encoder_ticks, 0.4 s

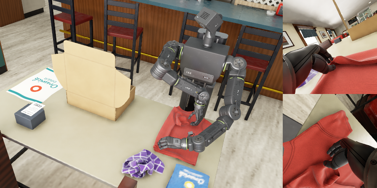R joints 93 0 -115 111 73 -69 40, 328 51 27, 0 -57 -82, 31 78 -54, 22, tips 12 22 104, 18 56 105, 3 57 105, -10 57 102, -23 59 92. L joints 51 12 -53 47 123 -48 -73, 612 -45 26, -1 -64 -77, -41 70 -59, 14, tips 13 -28 104, 18 -55 106, 3 -53 105, -10 -50 102, -23 -51 92. Torso joints 686. Base. Camera 1571 153 1031, -77 -28 -58, -40 91 9
3106,2049,741,3310,2874,1260,2508,22,12,22,104,18,56,105,3,57,105,-10,57,102,-23,59,92,2627,2180,1441,2587,3443,1500,1223,14,13,-28,104,18,-55,106,3,-53,105,-10,-50,102,-23,-51,92,686,0,0,2048

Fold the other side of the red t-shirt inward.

3087,2026,801,3284,2859,1219,2532,22,12,22,105,18,56,105,3,57,105,-10,58,102,-24,59,93,2647,2305,1361,2760,3399,1585,1405,22,13,-22,105,18,-57,105,3,-57,105,-10,-57,102,-23,-59,92,685,0,0,2048
